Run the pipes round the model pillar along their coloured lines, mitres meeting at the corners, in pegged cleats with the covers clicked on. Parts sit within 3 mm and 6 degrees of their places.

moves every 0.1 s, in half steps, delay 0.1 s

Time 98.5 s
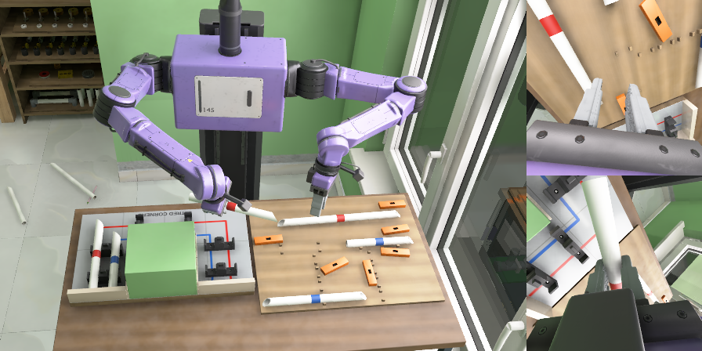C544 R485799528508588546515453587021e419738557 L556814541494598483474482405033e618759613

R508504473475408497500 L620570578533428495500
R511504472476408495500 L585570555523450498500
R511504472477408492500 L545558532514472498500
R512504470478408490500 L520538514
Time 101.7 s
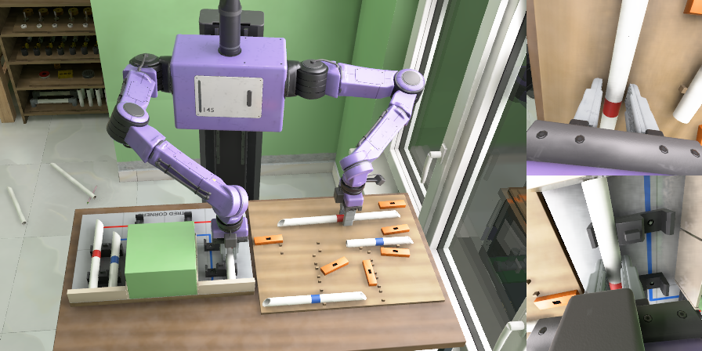C544 R489831511500600500401500490021e422750555 L575836554500600500514500401033e619763623

hold
R500502500500500500500 L500500500499500502467
hold
hold
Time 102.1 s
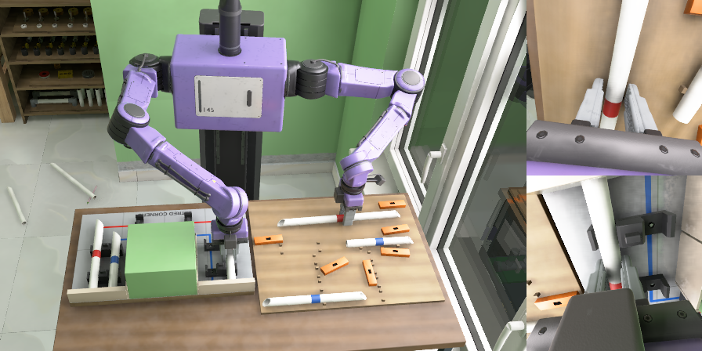C544 R489831511500600500401500490021e422750554 L575836554500600500514500401021e619763623

L500500500500500500500
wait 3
R500500500500500500510
hold
hold
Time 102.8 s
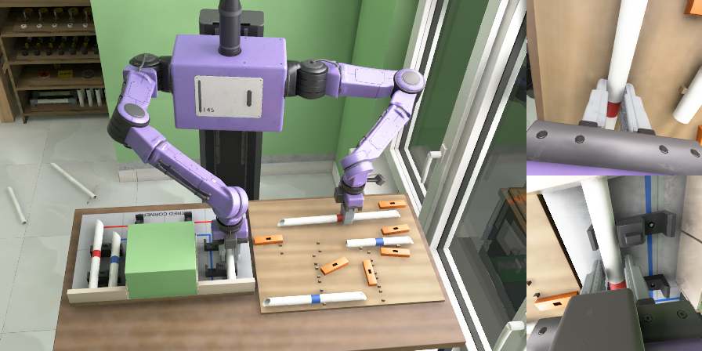C544 R489832511500600500401500490031e422750555 L575836554500600500514500401021e619763623

hold
R499488502 L498488499
R499464502501502498500 L495466497502498501500
R503436508502508486500 L473442492508488502500
R507410519503518466500e423468513 L437428484518472504500
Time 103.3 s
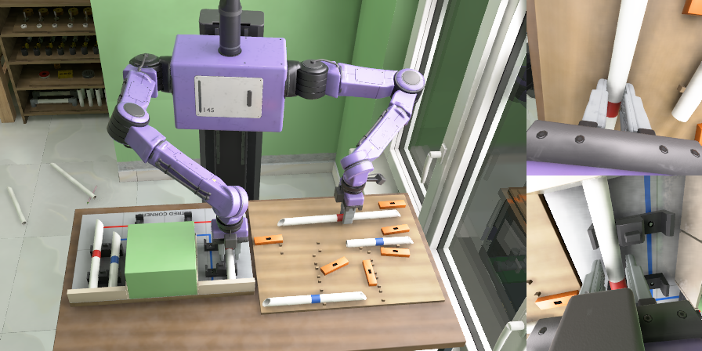C544 R489829511500600500400500490031e420748555 L575834554500600500514500401021e619763623

R511394529502528448500e386472522 L400424473528458506500
R510384535500536434500e362488531 L372422467534448512500
R512378536496540428503 L358422463537444515500e460466362
R512374536492542426500 L355422461538440518500e452464374
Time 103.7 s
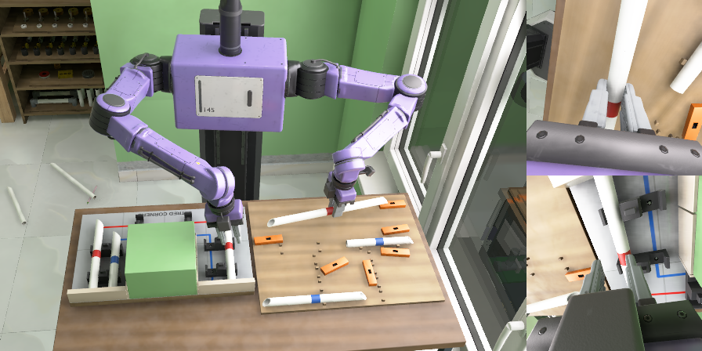C544 R491813516527596498404527505031e401745559 L560822550494599514536515408021e615758604

R513374535490542427500 L355420461536440521500e449468391
R511378534485540432500 L354420459533440524500e447470405
R509392528486534440500 L352420458531440528500
R507414523487526452500 L349420454530438531500
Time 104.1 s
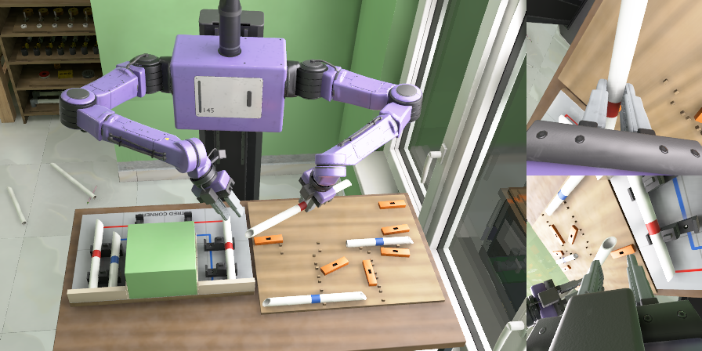C544 R493793521560578482425562522034e382747568 L537809543476593528560537429021e606753587

R504442515491516467500 L354420454526440534500
R502470510 L359422452522442534500e460490453
L379432457517448530500
R501496503 L404446464512458526500
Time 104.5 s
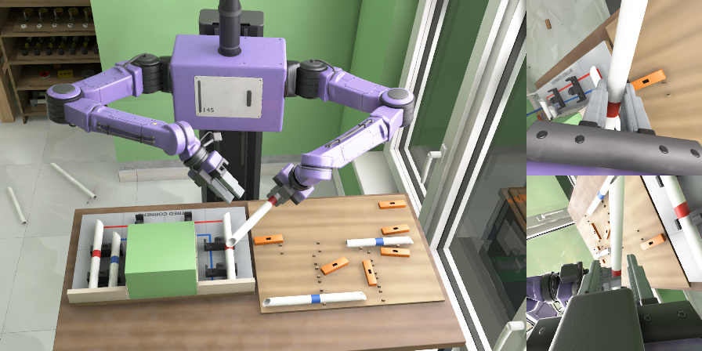C544 R493784523570565472439576525034e377748571 L513797536452583530571556457021e599750578

R502498501501500498500 L437464475507472519500
L465480486503484512500
hold
hold
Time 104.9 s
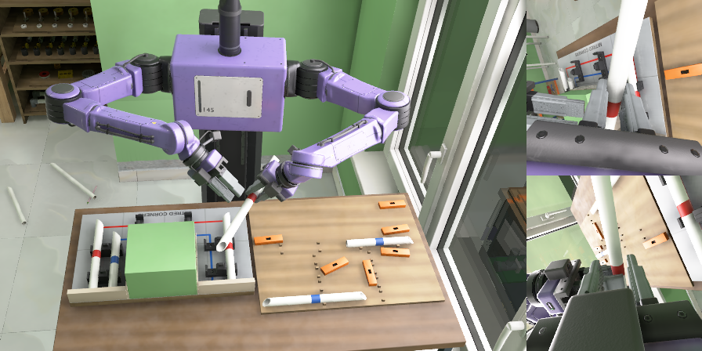C544 R493783523571565472440576525034e377749571 L503791532440576525570565471021e597749576

hold
hold
R509510495
R519520491497502501500
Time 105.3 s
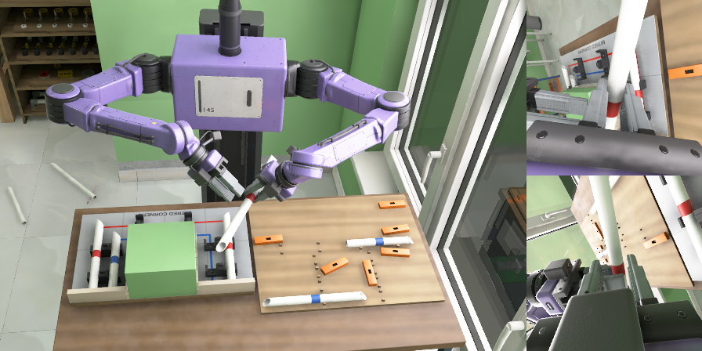C544 R493783523571565472440576525034e377749571 L502791532439576524570565471021e597749576

R530530487
R535534486
R535532487
R529528489
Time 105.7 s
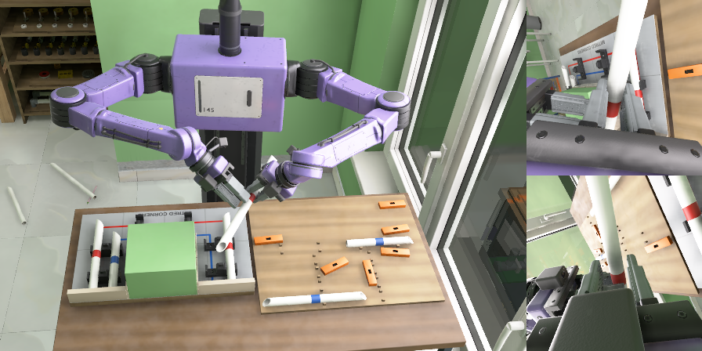C544 R499789521570565471440576524034e382750568 L503791532439576524570565471021e597749576

R519520493
hold
hold
R500500500500500500466
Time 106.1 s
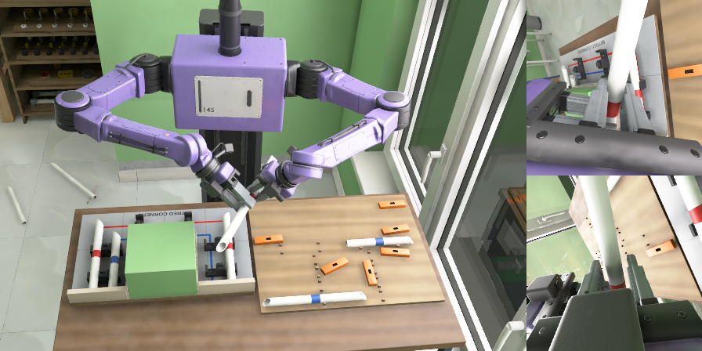C544 R501791520570565471440576524034e384750566 L503791532439576524570565471021e597749576

hold
hold
hold
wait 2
L500500500500500500512
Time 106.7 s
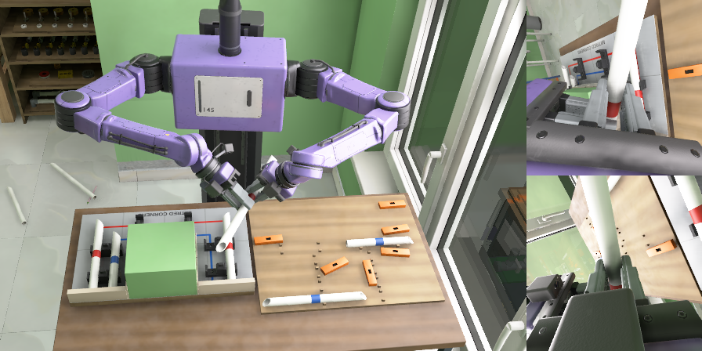C544 R501791520570565471440576524021e384750566 L502791532439576525570565471021e597750576

hold
hold
L500500500
R489508504500502500500 L510490498
R471526511501504503500 L527472490
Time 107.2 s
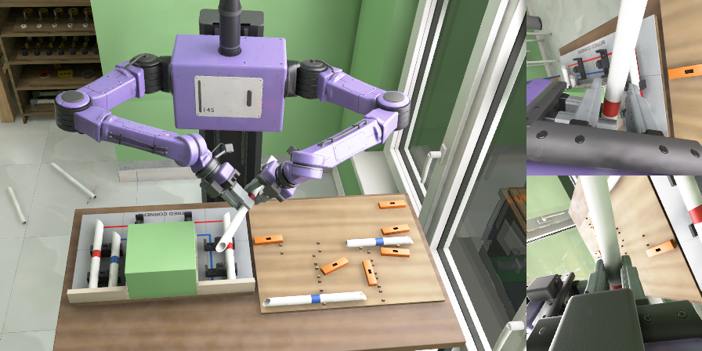C544 R501791520570565471440576525021e384750566 L503791532439576525570565472033e597749576

R443538524506516511500 L561466488498508495500
R409536539514536526500 L604474491494518489500
R385524553524556538500 L639500496491530481500e529500533
R370518561532568546500 L661528504487540476500
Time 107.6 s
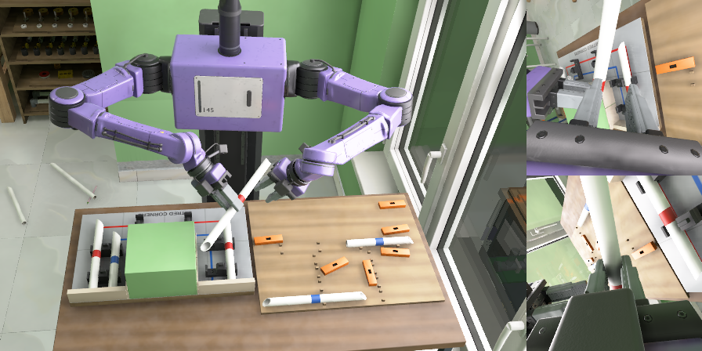C544 R489797525558573465437568538021e378747571 L516787530445579527571561465033e601748580

R366514566538572546500 L673552507484546473500
R363514567542574543500e481452535 L677564509481550474500
R363512571546574539500 L675566508480550473500
R364512574550574534500 L675566508479552475500
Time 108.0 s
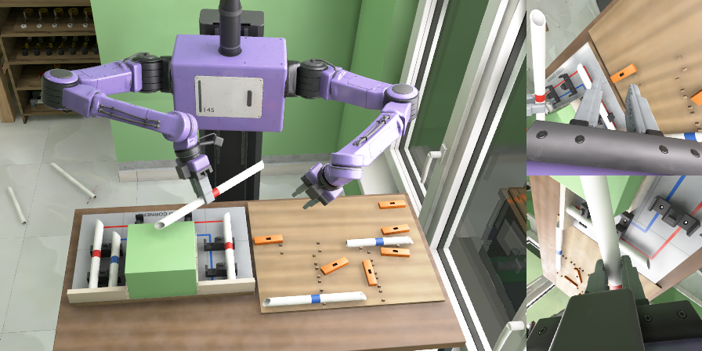C544 R467799535525591466447542574021e374739577 L543795531464588530566547442033e606750587

R370518572553572529500 L675566508476552476500e537532557
R373532565552568522500 L675566508475552477500
R385550548545558517500 L676568506473550478500
R401568529537544511500 L675566504472550480500
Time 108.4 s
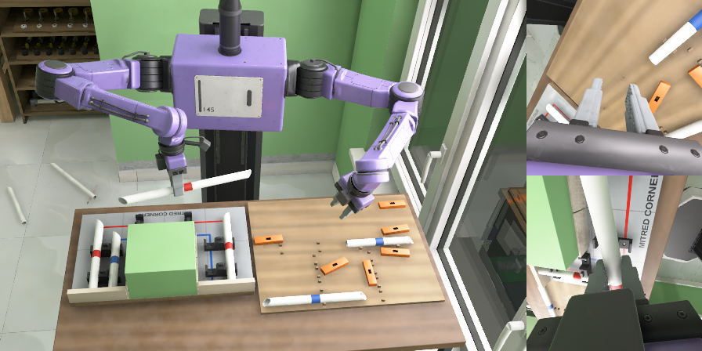C544 R450802545505599485472516595021e370738582 L567804532480594526553533422033e611754594

R421578510526530505500 L673566503471550482500
R439582494516518503500 L673564503470550484500
R454580485508510502500 L668564503469550486500
R465572481 L664564503468548488500
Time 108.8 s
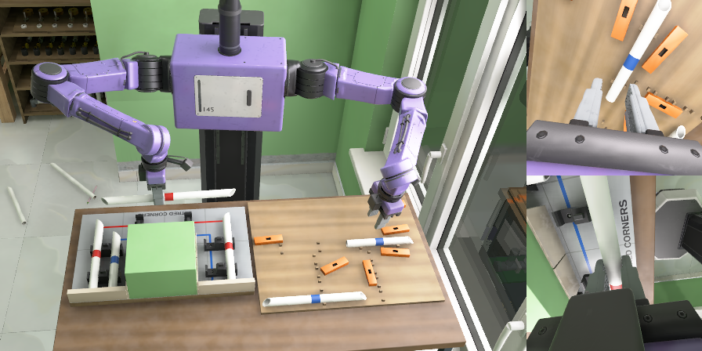C544 R436816546500600499489501599021e364744587 L598816533495599512529513405033e617759608

R476554485 L637562504473540492500
R487532490 L594564502481528493500
R494514495 L552552502
L522536499495508497500
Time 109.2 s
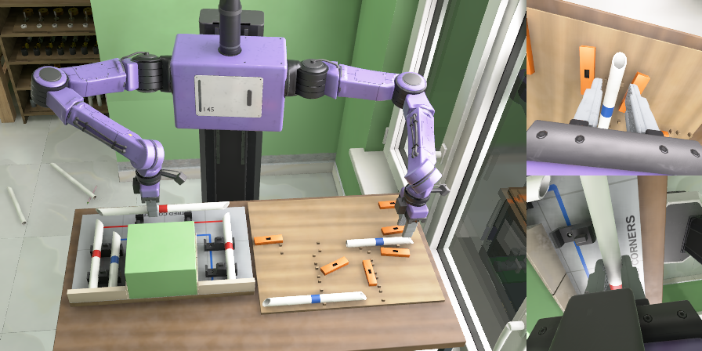C544 R433823544500600499490501599021e364747587 L615826533499600501512501401033e618761616

hold
hold
hold
hold
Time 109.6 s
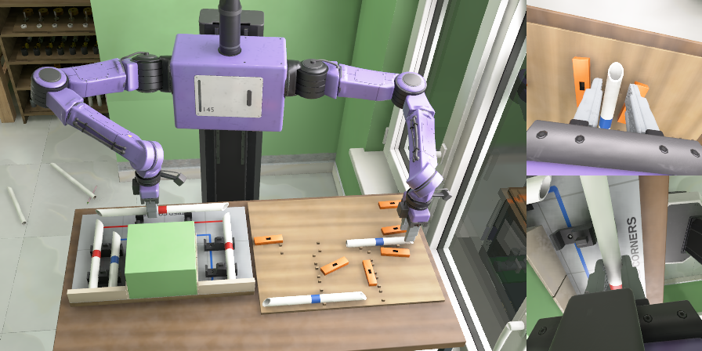C544 R433823544500600499490501599021e364747587 L616828533500600500511500401033e618761616

R502510496e505510494 L497518501503500499500
R503518493502500501500 L497534501504500500500
R502524490 L497548501506500501500
R502524490 L498548499506500501500
R501524494 L497534501
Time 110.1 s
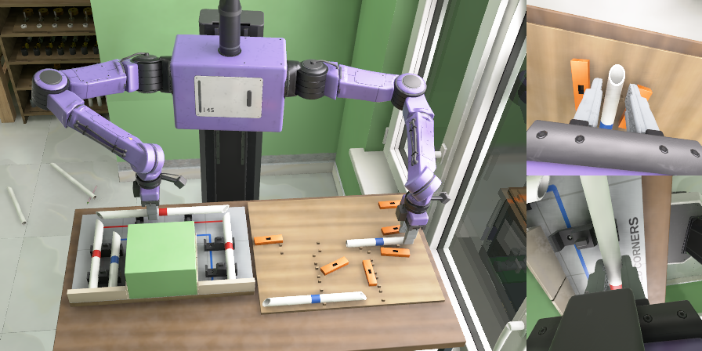C544 R433826543500600500489500599021e365748585 L616833533500600502511502401033e618762614

R500522496 L497518501
R499522497
R500522500
R500518500
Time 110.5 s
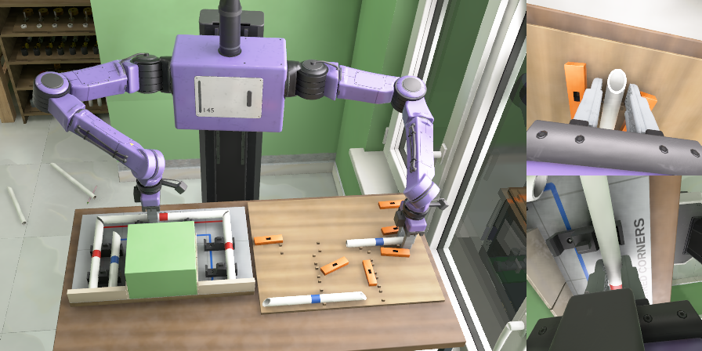C544 R433830542500600500490500599021e365750584 L616836533500600504510504401033e618762613

hold
hold
L500500500500500500467
hold
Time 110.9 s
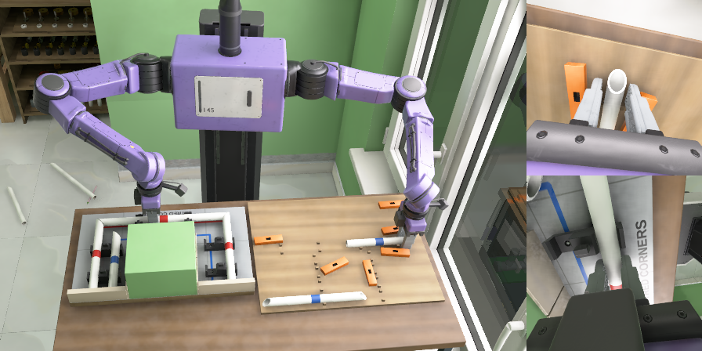C544 R433831542500600500490500599021e365750583 L616836533500600504510504401033e618762613

hold
hold
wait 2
R500502500500500500510
hold
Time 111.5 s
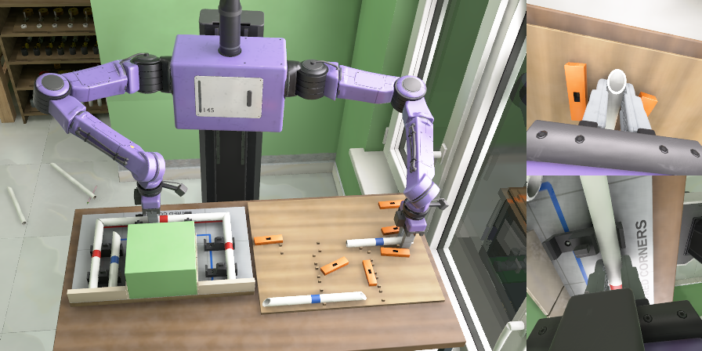C544 R433831542499600500490500599021e365750583 L616836533500600504510504401021e618762613

hold
hold
R502484501503502499500 L500486500
R504460500504506500500 L497460501
R516438494513518500500 L474432495494508499500
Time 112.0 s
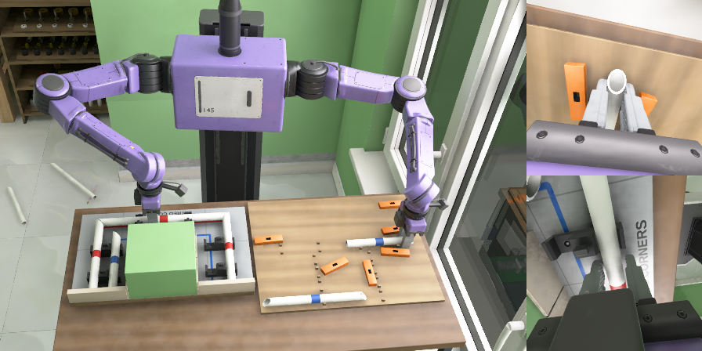C544 R433831542500600501490499599031e365749583 L616836533500600504510504401021e618762613

R533428491529536500500 L433416487487520500500
R552424487543554498500 L391420478478532499500
R567424483552566493500 L360432470473542501500
R575424480554570488500 L340444465470546504500
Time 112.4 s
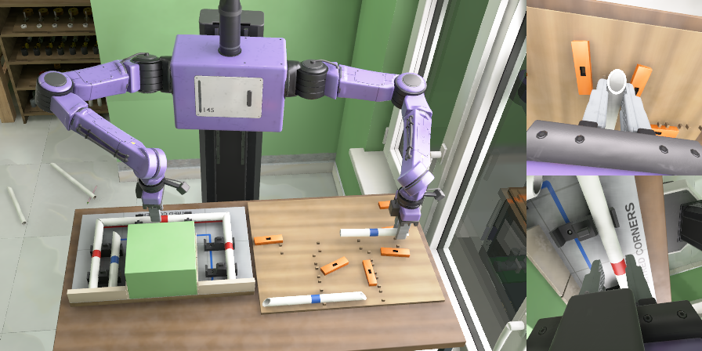C544 R439820540502599516510484598031e372745577 L605823531501600496499496400021e618761616

R578422479554572483500 L328452467468550507500
R581420478553572476503 L323454469467552509500
R582420476551572471500 L321454468466552511500
R581420472546572466500 L321454468467552514500e490494451
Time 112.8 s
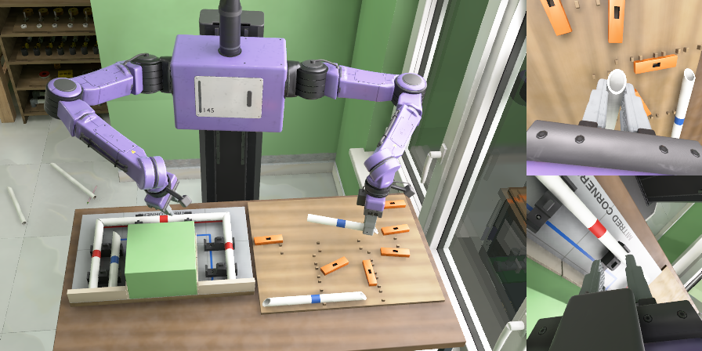C544 R451807537522589540543454578034e378747571 L578816526495598479473479406021e617759612

R583420468544572463500 L321454468468552516500e486494440
R582420465539570459500 L320454470470552517500e479496431
R579420464534570456500 L317452471471552520500
R568428468528562458500 L317452472472552522500
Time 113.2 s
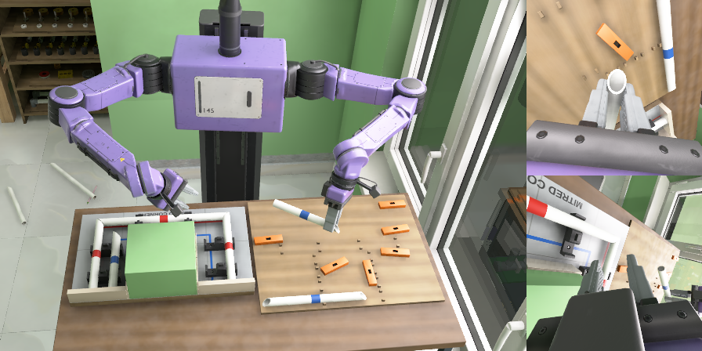C544 R465794532555571544555429544034e378752570 L550808520480592467451461422021e614758602

R553442472520550465500 L317452472473552525500
R535460481512534475500 L316452474475552526500
R519480487507520485500 L318452475476552528500e445506409
R509490495e493512506 L319450476479550530500
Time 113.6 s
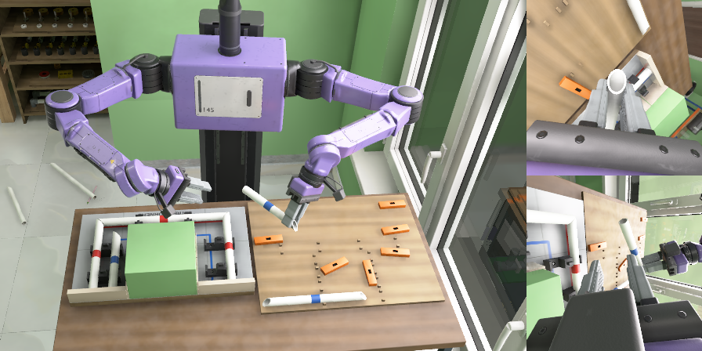C544 R473785528577554533550416521034e375755572 L521801516459583463438445445021e608757588

Re497508503 L323452478481550531500
L344456481485544528500
L374464486487534523500
R500500500 L415474489492524518500
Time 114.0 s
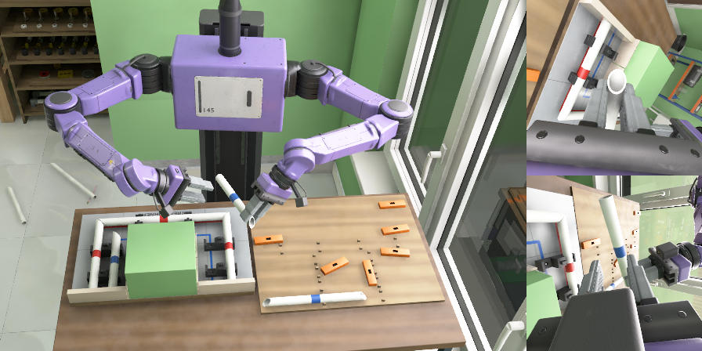C544 R474785527579552532549415519034e374756573 L494793513438572469435431468021e597759575

L452486493
hold
hold
hold
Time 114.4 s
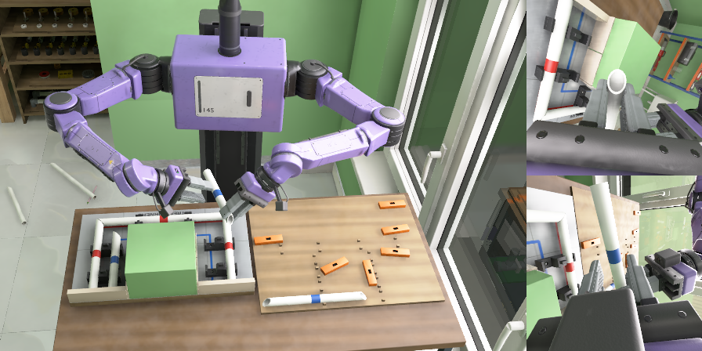C544 R474785527579552532549415519034e374756572 L486791512432568473437426475021e594760572

hold
R511508505
R524516511
R535524514498500499500
R541528517
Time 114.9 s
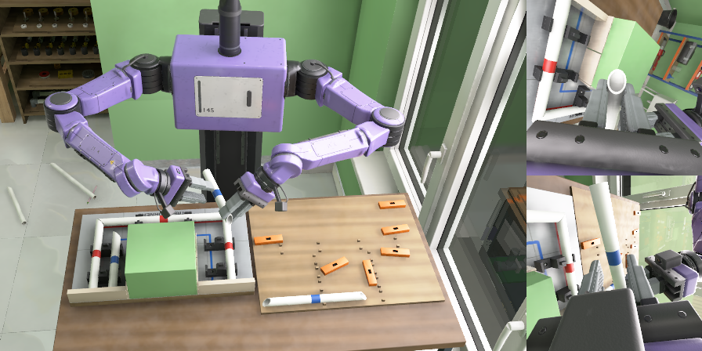C544 R475786528579553532549415519034e375757572 L486791512431567473437426475021e594760572

R539528516
R533524515
R522514510
hold
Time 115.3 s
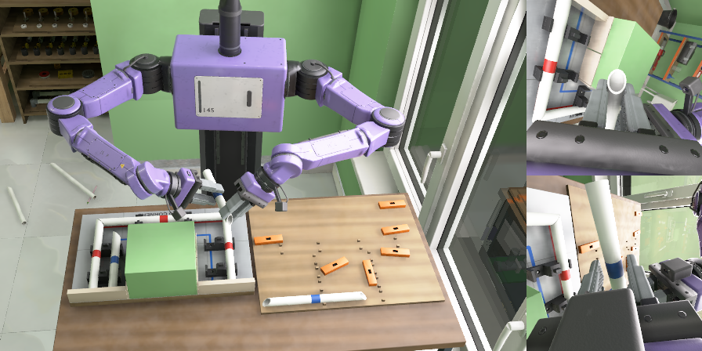C544 R482790530579552532549415520034e377759570 L486791512431567473437426475021e594760572

hold
R502502501500500500466
R500500500
hold
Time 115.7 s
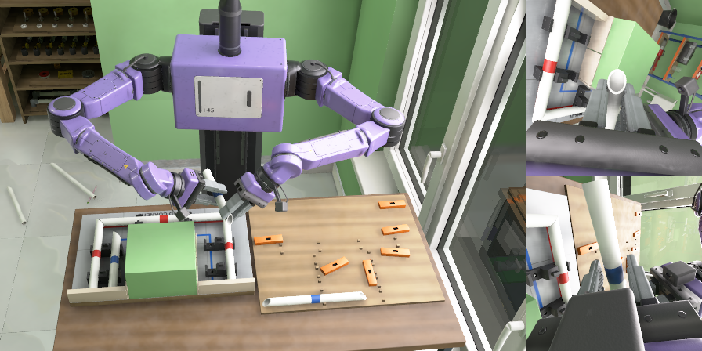C544 R483791531579552531549415520022e377759570 L486791512431567473437426475021e594760572

hold
hold
R500500500
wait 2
L499500502500500500512
hold
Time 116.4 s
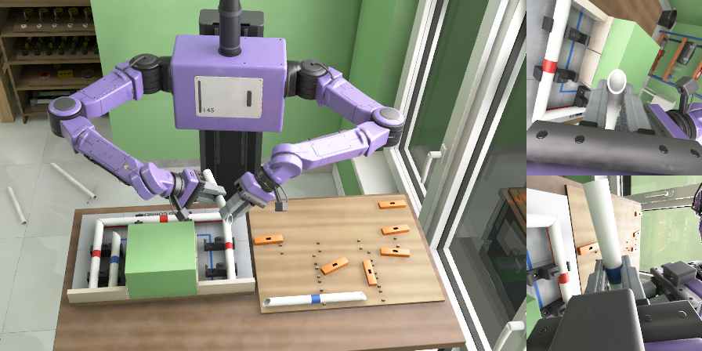C544 R483791531579552532549415520021e377759570 L486791511431567473437426475022e594760572

hold
hold
R491508496499498502500 L512490503
R476524491499494502500 L531474510501498498500
R470532488497478505500 L561474502504486491500
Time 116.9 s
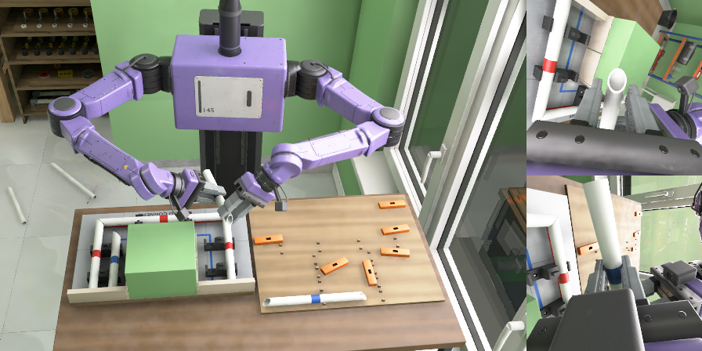C544 R482791531579553532549415520021e377759570 L487790512431567473437426475033e595760573

R476528491495456511500 L591494480509466480500
R487518494491434514500 L609526456518446471500
R494510493488420516500 L615556437525432465500e495472497
R497508492486414516500 L613574427530426463500
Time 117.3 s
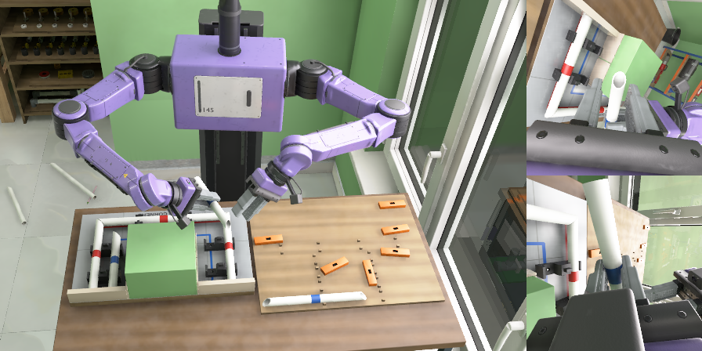C544 R478796529569557544547418531021e383758566 L498789510442574466436433463033e599756576

R497506492483412514500 L610582423535422463500
R495504491481412513500 L608584424538422465500
R496504489480410510500 L606582428542420471500
R496502485478410510500 L605582430545420475500e435498450
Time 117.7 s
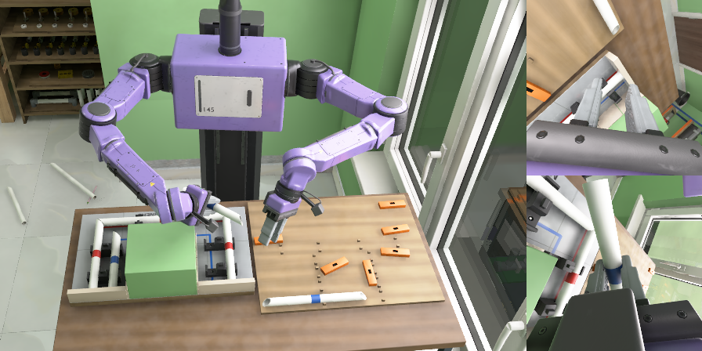C544 R477797528533567566529426560021e409750556 L518803497476591465451458424033e592751571

R499502482478410505500 L603580431547420480500
R498502479479412503500 L598580435549422485500
R498502479478412501500 L591578436548424491500
R498504477477412498500 L574576450539438496500
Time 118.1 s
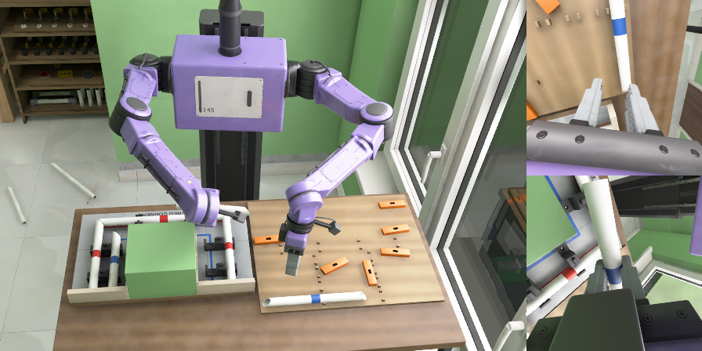C544 R477798525498576565497435576021e430744556 L534816486497599485487485402033e580753562

R500504476478410494500 L548572467525458498500
R501504474479410493500 L525558483513476500500
R503504475480410491500 L510538493
R504504473482410487500
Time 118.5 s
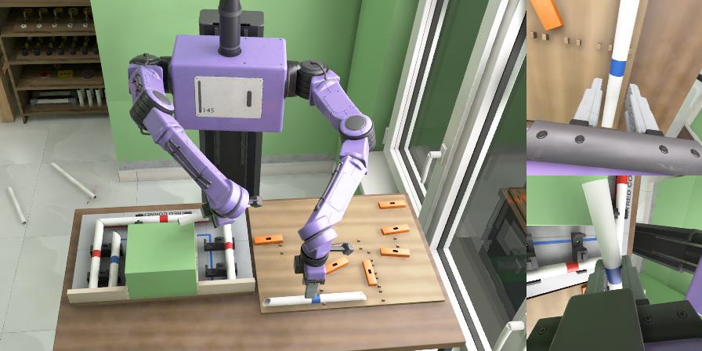C544 R477799521472583548458444572021e439740559 L543827480500600500510500401033e571758558

R505504474484412486500
R508504473486412483500
R511504472489412482500
R511508472491414481500
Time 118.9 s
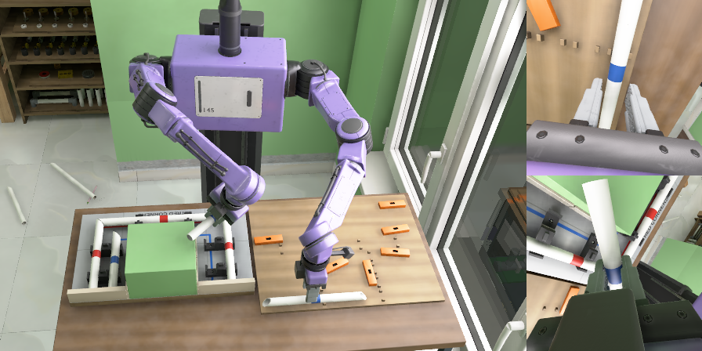C544 R478800517461588527428453551021e439737560 L543828480500600500512500401033e570759558

R510516474493416481500
R504536478495424482500
R498562481497436483500
R490582484500450487500
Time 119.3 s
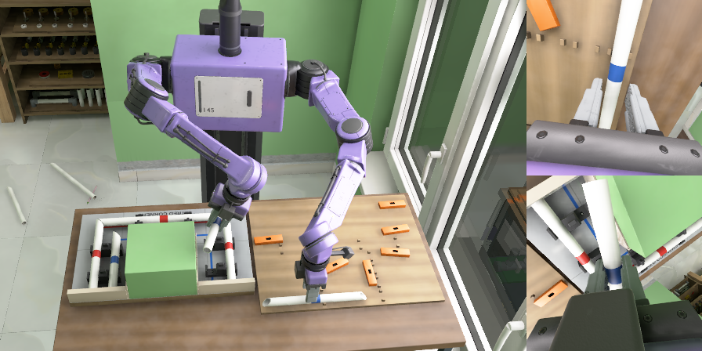C544 R479803513464593503407464509021e431735559 L543828480500600500511500401033e571759558

R485592489500468491500
R482588492500482496500
R482578496
R487558499
